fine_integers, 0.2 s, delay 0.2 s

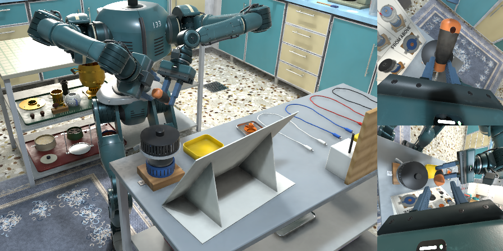R 495 -87 353, -45 59 -67, -40 53 74, 49. L 436 -19 272, 37 -50 -79, -80 -60 1, 26. Base. Camera 1437 -393 822, -78 35 -51, 40 92 2
49482,-8728,35316,8486,-25137,-11225,4939,43641,-1887,27202,24353,-12079,8370,2649,0,0,0

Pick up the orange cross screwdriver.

48305,-7698,33705,8493,-25137,-11222,4939,43663,-1849,27223,24369,-12077,8371,0,-15,9,0
